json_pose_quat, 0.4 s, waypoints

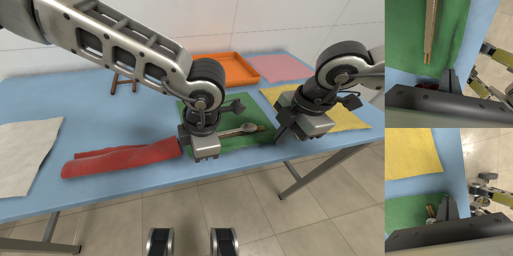R 363 -239 21, 4 1 -100, -97 -22 -5, 3. L 318 -16 13, 4 1 -100, -98 -22 -4, 2. Base. Head 0 49. Camera 118 0 344, 66 0 -75, 0 -100 0
{"right": {"position": [0.363, -0.239, 0.021], "rotation": [0.019, -0.780, 0.625, -0.013], "gripper": 0.003}, "left": {"position": [0.318, -0.016, 0.013], "rotation": [0.016, -0.780, 0.625, -0.016], "gripper": 0.002}, "base": [0.000, 0.000, 0.000], "head": [0.000, 0.849]}

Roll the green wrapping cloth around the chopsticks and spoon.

{"right": {"position": [0.369, -0.238, 0.026], "rotation": [0.001, -0.779, 0.628, -0.004], "gripper": 0.028}, "left": {"position": [0.318, -0.015, 0.010], "rotation": [0.016, -0.780, 0.625, -0.014], "gripper": 0.003}, "head": [-0.001, 0.850]}
